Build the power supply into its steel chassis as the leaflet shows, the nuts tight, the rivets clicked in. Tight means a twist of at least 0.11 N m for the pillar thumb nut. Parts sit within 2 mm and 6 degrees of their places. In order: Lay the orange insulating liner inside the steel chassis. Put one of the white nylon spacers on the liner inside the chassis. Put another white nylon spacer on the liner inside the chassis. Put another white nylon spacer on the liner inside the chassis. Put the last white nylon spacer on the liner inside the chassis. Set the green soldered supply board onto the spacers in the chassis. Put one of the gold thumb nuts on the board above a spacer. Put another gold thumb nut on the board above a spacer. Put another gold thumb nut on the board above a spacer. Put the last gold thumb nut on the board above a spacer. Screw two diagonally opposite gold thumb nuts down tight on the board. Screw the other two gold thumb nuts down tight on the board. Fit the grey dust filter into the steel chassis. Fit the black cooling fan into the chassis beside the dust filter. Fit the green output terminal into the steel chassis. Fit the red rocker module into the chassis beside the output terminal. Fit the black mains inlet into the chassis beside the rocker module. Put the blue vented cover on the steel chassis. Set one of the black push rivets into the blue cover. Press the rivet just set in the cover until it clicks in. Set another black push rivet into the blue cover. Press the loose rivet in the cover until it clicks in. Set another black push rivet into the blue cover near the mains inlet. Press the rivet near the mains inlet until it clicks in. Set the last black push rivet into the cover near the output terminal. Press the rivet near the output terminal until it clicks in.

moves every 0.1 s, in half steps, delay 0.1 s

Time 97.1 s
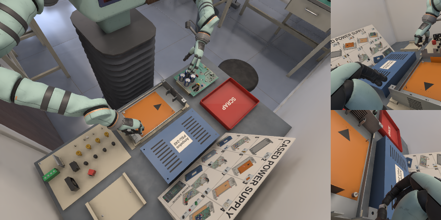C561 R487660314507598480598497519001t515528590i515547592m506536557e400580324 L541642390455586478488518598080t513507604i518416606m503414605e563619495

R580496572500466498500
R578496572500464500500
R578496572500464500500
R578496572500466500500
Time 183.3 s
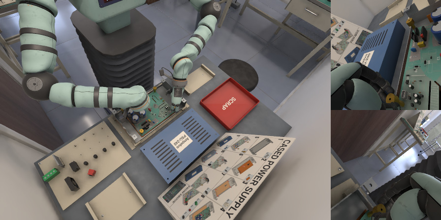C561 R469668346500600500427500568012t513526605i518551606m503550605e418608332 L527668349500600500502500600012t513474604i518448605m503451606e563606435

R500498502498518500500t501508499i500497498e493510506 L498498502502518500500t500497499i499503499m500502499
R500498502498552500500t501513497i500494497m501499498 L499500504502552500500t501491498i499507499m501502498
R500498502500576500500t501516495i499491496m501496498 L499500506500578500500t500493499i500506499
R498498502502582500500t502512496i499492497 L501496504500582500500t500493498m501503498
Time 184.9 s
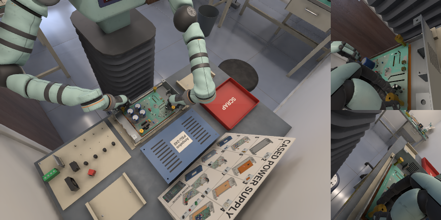C561 R469668346500600501582500557008t512528604i518549606m503550605e382616348 L527668349500600499598500480008t514472604i518450606m504452605e530597405

R501496504t503512496i499489496 L500498508500500500500
hold
Rt503511496i499490496 L499498506t500489497i499507497
Rt501505498i500496498m500498499 Lt500495499i500503499m500502500e509504504
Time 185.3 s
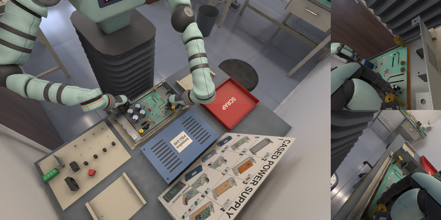C561 R469668346500600501583500556008t512528604i518549606m503549605e381616348 L527668349500600500598500479008t513472604i518451605m504452605e529597405

R500498502498498500500t499500500i500501500m500501500 L499498506500498500500t500501500i500499500m500499500e525506511
R500496502498484500500t500499500 L501496504500484500500i500499500e566518536
R498494502500466500500t500499500i500502500m500502500 L501494504500466500500t500502500i500498500m500498500
R500494502500456500500t500498500i500502500m500502500 L501494506500454500500t500502500i500498500m500497500
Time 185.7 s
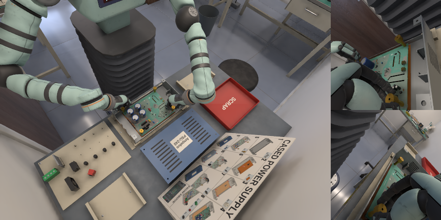C561 R469668346500600500580500560011t512527604i518551606m503551605e382616347 L527668349500600500599500484011t513474604i518449605m504451606e537598408

R500494502500452500500t500496500i500504500m500504500 L499494506500452500500t500503500i500497500m500496500
R498494502500450500500t500496500m500504500 L499492504498450500500t500502500i500497500
R498494502500430500500i500503500 L500494502498428500500t500500499e562500557
R500496502500402500500t501500500 L500496502500402500500t501500500m500497500
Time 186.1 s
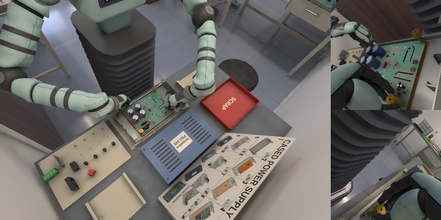C561 R468668346500600500547500588019t512523604i518555606m503555605e393613340 L527668349502600500596498526018t512477604i518445606m504447606e557602424

R502496502500396502500 L501498504498398502500
R502496502498406502500 L499498504496406503500t500501501
R500496502498410500500 L495496505498412502500e517502525
R500500502498406500500i500499500 L493498504500408502500e490568541
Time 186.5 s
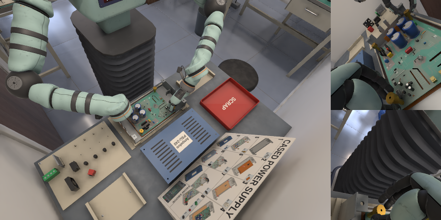C561 R469667346500600500483500599020t513523604i518556606m503556605e406611334 L527668349502600501560498580020t513477604i518445606m503445606e566597430

R500502502498404500500 L498500500498402502500e468590535
R500500502500434502500 L506498499496430501500
R500498502500476502500 L506498499498470498500
hold
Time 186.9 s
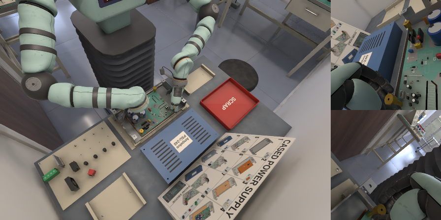C561 R469668346500600500427500569019t513524604i518555606m503556605e418608332 L527668349500600500502500600020t513477605i518445606m503445606e562610437

hold
hold
hold
Le495512503
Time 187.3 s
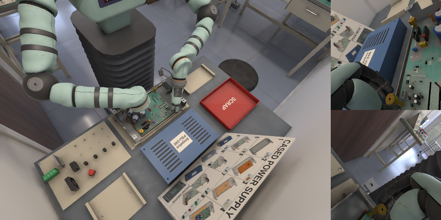C561 R469668345500600500427500568019t513524604i518555606m503556605e419608332 L527668349500600500498500600020t513477605i518445606m503445606e561611437

R500496502 L498496502e475544517
Le454570526
Le440574526
L501500504e429570523
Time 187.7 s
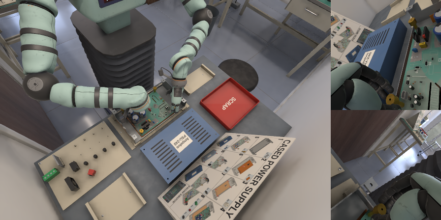C561 R469668345500600500427500568019t513524604i518555606m503556605e419608332 L527668349500600500499500600020t513477605i518445606m503445606e556619440

Le420564518
Le412556510
Rt500503500i500494500m500496500 L500498502500500498500t500495500i499505500m500505500e421540504
Rt500505500i500493500m500495500 L498498502500504498500t500494500i499506500m500506500
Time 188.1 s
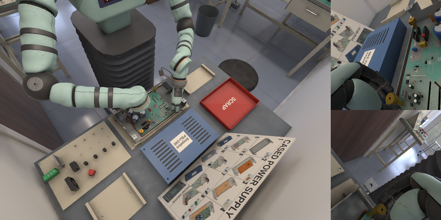C561 R469668346500600500427500568019t513524604i518555606m503556605e419608332 L527668349500600500499500600020t513477605i518445606m503445606e539633444

R498496502498500498500i500493500m500495500 L498498502500508498500t500494500i500506500m500506500
Rt500502500i500493499m500494500 L500498502t500494499i500502499m500506499e520492498
Rt500499500i500498499m500494500 L500496502500502500500t500499499m500506499e524490497
R500498502500502500500t500501500i500497499m500498500 Lt500495498i500506498m500502499e520490498
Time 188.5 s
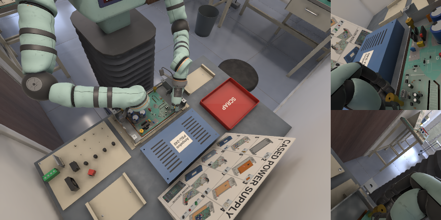C561 R469668345500600499427501568011t513526605i518549606m503551606e418608332 L527668349501600500503500600011t513473605i518448606m503450606e536635444

R500498502500516500500t500508498i499494498m500499499 L498496502498516500500t501490497i499509498m500502498e534480497
R500498502500558500500t501513496i499490497m501498498e469514510 L498498502500558500500t501487496i499511497m500503498
R501498504500596500500t501513496m501497498 L499498504500596500500i499509497
R499496504500612500500t502510497i499491497 L501496504500612500500i500509497
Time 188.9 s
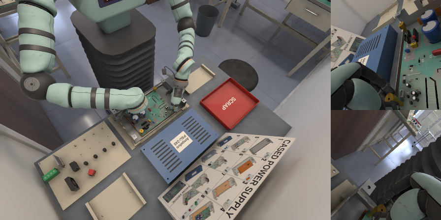C561 R469668346500600499451501587009t512527604i518548606m503549606e411611334 L526669349501600501532499595009t513471604i518449606m503451605e548627442

R499496504500616498500 L500496502500618502500t501487496i500510497m501505498
R501498504500616498500t502511497e409522537 L500496502500618502500t501486496
R500498502500610500500t502512496i499491496m500496498 L498496502498612502500t500486495
R500496502500590498500t502514496i499490496 L499496504500592502500
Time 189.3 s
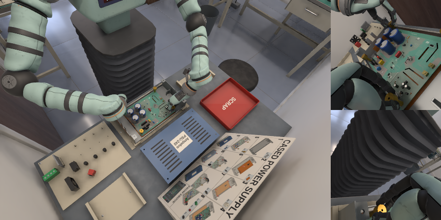C561 R469668346499600499536501593009t512527604i518548606m504550605e392614341 L527669349501600500594499535008t513471605i519450606m503451605e547614424

R500496502500572498500i499489496m500495498 L498498502500574500500
R500496502500566498500t503513496e456510535 L500498502500566498500
R500496502500548498500 L498496509500548498500
Rt503511497i499490497m500496498 L495496513i498511496
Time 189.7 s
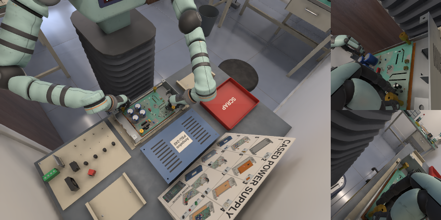C561 R469668346499600500577501564008t512528604i518548606m503550605e383615346 L527668349499600499599501485008t514470604i519449606m504451605e535601409

Rt503509497i499491497 L498498509502504498500
Rt502510497i499489496 Lt502484495i499507497
Rt501512496 L499496506t502485495m500503498
Rt501506498i500495498m500498499 Lt501493498i500503499m500502499
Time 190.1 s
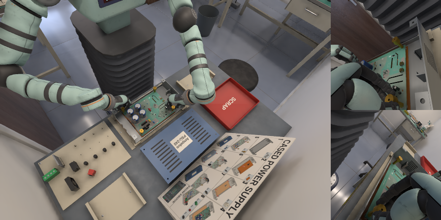C561 R469668346500600500582500557009t513528604i518548606m503549605e381616348 L527668350500600499597500476008t512473605i518452605m503452605e531598406

Rt500501500i500501500m500501500 Lt500501500i500500501m500501500
R498496502500484500500t500499500i500501500 L500496500500486500500i500499500m500499500e527524521
R498496502500466502500t500498500i499502500m500502500 L500496500500466500500t500502500i500499500m500498500
R501494504498454502500t500497500i500502500m500502500 L499494504500454500500t500502500i500499499m500497500
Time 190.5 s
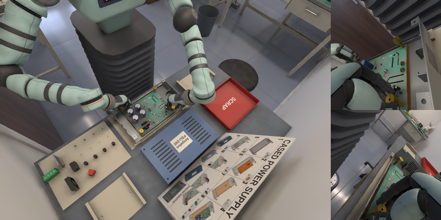C561 R469668346500600500580500560011t513527605i518551607m503551606e382616347 L527668349500600500598500480011t512474605i518450606m503451605e533600408

R502494502498450500500t500496500i500503500m500503500 L499494504500450500500t500503500i499497499m500496500
R500494502500450500500t500496500i500506499m500504500 L499494504500450502500t500503500i499495499m500495500e544532554
R498494502500428500500i500504499 L498496502498428500500t500501500i499495500
R498496502500400500500t500499500m501501500 L500496502498400500500i500497500e538554588
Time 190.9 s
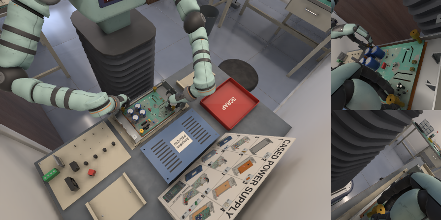C561 R469667346500600500547501588019t513523605i518555606m503555606e393613340 L527668349501600500597499523019t512477605i518446605m503446605e549613426

R502496502500388502500t500501500 L503496504498386502500t501500500
R502496502498384502500 L503496504498382502500i500501500e508548572
R500498502498382500500i500499500 L498500502498384500500
R500502500500386500500 L496502501498386500500
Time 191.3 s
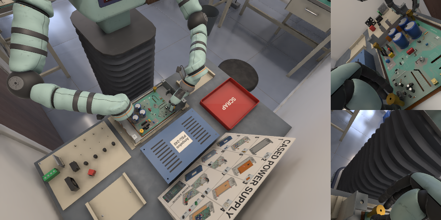C561 R469667346500600500475500597020t513523605i518556606m504555606e408610334 L527668350501600501555499583020t513477605i518444605m503445605e552622439

R500500500500422502500 L498500500498422500500
R498498500498470502500 L500496500498468498500
R500498502498494500500
Re501508504
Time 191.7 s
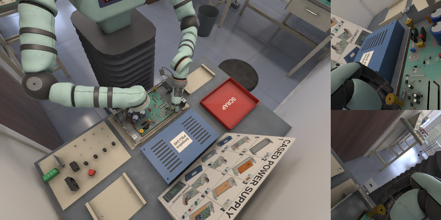C561 R469668345500600500426500567019t513523605i518555606m504555606e418608332 L526668349500600500502500600020t513477605i517445605m503445605e546629444

hold
hold
R498498502500502500500t500502500i500498500m500498500 L500498502500502500500t500498500i500501500m500502500
Rt500505500i500494500m500494500 L500498500500504500500t500494500i500505500m500505500
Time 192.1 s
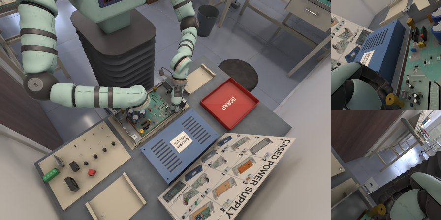C561 R469668345500600500426500567019t513523605i518555606m504555606e418609332 L527668349500600500501500600020t513477605i517445605m503445605e546629444

R498498502500502500500
R498496502500502500500t500505500i500494500m500494500 L498498502500502500500t500495500i500505500m500505500
R498496502500502500500t499500500i500494500m500494500 Lt500500499i500505500m500505500
R500498502500510500500t500504499i500497499m500498499 L498498502500510500500i500501500m500505500
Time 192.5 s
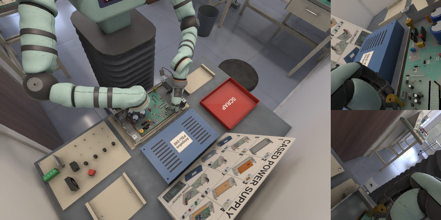C561 R469668345500600500427500568012t513526605i518550606m504550606e418609332 L527668349500600500503500600012t513474605i518449606m503450605e546629443

R500498502500550500500t500510497i499495498m500498498 L498498502500550500500m500506500
R499498504500590500500t501516495i499492496m500496497 L501498504500590500500t501492499i500504499m501501499e544454477
R499498504500610500500 L501498504500610500500t501488498i500508498m501502498
R499498504500616500500t502516495i499491497m500495498 L501496504500616500500t501484495i499511496m501503497
